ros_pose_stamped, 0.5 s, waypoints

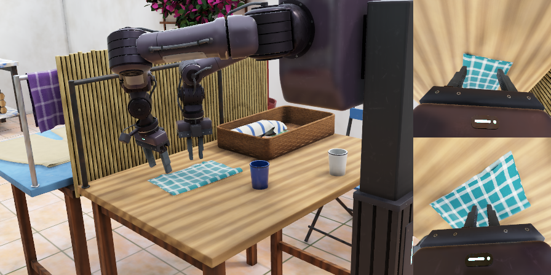R 544 46 67, 0 0 -100, -50 -87 0, 22. L 524 209 83, 0 -24 -97, 100 0 0, 70. Camera -588 998 583, 72 -63 -29, -67 -74 -5
right_pose: {position: {x: 0.5443, y: 0.0462, z: 0.0675}, orientation: {x: 0.966, y: -0.258, z: -0.001, w: 0.001}}
right_gripper: {position: 0.0218}
left_pose: {position: {x: 0.5241, y: 0.2092, z: 0.0834}, orientation: {x: 0.702, y: 0.701, z: -0.086, w: 0.086}}
left_gripper: {position: 0.0703}

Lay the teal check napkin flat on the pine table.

right_pose: {position: {x: 0.5417, y: 0.0508, z: 0.0556}, orientation: {x: 0.984, y: -0.180, z: -0.001, w: 0.000}}
right_gripper: {position: 0.0571}
left_pose: {position: {x: 0.5241, y: 0.2091, z: 0.0835}, orientation: {x: 0.702, y: 0.701, z: -0.086, w: 0.085}}
